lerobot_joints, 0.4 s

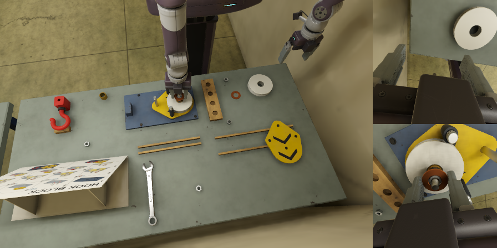R joints -9 28 59 90 2 3 17, 343 -144 87, 0 0 -100, -17 -99 0, 42. L joints 35 39 19 127 -3 -5 -32, 279 342 149, 1 0 -100, 0 -100 0, 94. Torso joints 893. Base. Camera 792 -180 816, -39 6 -92, 15 99 0
{"right_j1.pos": -8.8, "right_j2.pos": 28.4, "right_j3.pos": 58.7, "right_j4.pos": 89.8, "right_j5.pos": 2.1, "right_j6.pos": 3.1, "right_j7.pos": 16.5, "right_grip.pos": 45, "left_j1.pos": 35.2, "left_j2.pos": 38.7, "left_j3.pos": 19.1, "left_j4.pos": 127.1, "left_j5.pos": -2.7, "left_j6.pos": -5.4, "left_j7.pos": -32.5, "left_grip.pos": 100, "t1.pos": 892.9, "forward.pos": 0.0, "left.pos": 0.0, "turn_left.pos": 0.0}

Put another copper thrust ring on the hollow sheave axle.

{"right_j1.pos": -8.7, "right_j2.pos": 29.3, "right_j3.pos": 59.0, "right_j4.pos": 89.0, "right_j5.pos": 2.4, "right_j6.pos": 2.7, "right_j7.pos": 16.0, "right_grip.pos": 35, "left_j1.pos": 35.2, "left_j2.pos": 38.7, "left_j3.pos": 19.1, "left_j4.pos": 127.1, "left_j5.pos": -2.7, "left_j6.pos": -5.3, "left_j7.pos": -32.5, "left_grip.pos": 100, "t1.pos": 892.8, "forward.pos": 0.0, "left.pos": 0.0, "turn_left.pos": 0.0}
